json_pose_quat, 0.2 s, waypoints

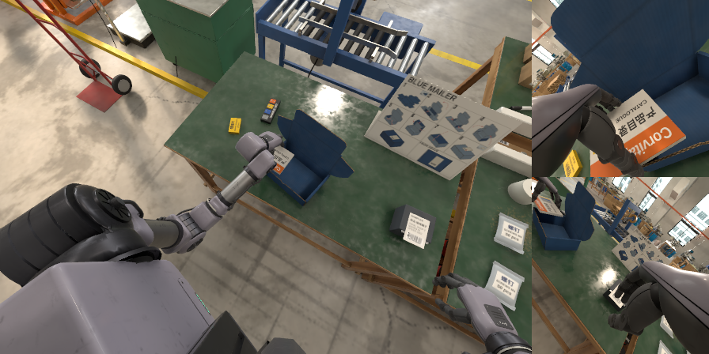R 470 -331 1094, 7 5 -100, 82 57 9, 28, tips 15 25 125, 22 69 125, 5 68 125, -13 69 121, -33 70 109. L 486 310 947, 2 1 -100, -98 -18 -2, 96, tips 15 12 123, 26 -104 125, 5 -103 125, -16 -103 121, -38 -94 107. Base. Camera 198 41 1696, 25 27 -93, 73 -68 0
{"right": {"position": [0.470, -0.331, 1.094], "rotation": [0.019, 0.461, 0.886, 0.038], "gripper": 0.028, "thumb": [0.015, 0.025, 0.125], "index": [0.022, 0.069, 0.125], "middle": [0.005, 0.068, 0.125], "ring": [-0.013, 0.069, 0.121], "little": [-0.033, 0.070, 0.109]}, "left": {"position": [0.486, 0.310, 0.947], "rotation": [0.008, -0.770, 0.639, -0.004], "gripper": 0.096, "thumb": [0.015, 0.012, 0.123], "index": [0.026, -0.104, 0.125], "middle": [0.005, -0.103, 0.125], "ring": [-0.016, -0.103, 0.121], "little": [-0.038, -0.094, 0.107]}, "base": [0.000, 0.000, 0.000]}

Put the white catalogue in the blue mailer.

{"right": {"position": [0.470, -0.330, 1.094], "ring": [-0.013, 0.068, 0.121]}, "left": {"position": [0.486, 0.311, 0.948], "rotation": [0.008, -0.770, 0.638, -0.005], "gripper": 0.085, "thumb": [0.017, -0.034, 0.126], "index": [0.025, -0.082, 0.129], "middle": [0.005, -0.086, 0.125], "ring": [-0.016, -0.096, 0.123], "little": [-0.038, -0.095, 0.107]}, "base": [-0.008, -0.032, -0.080]}
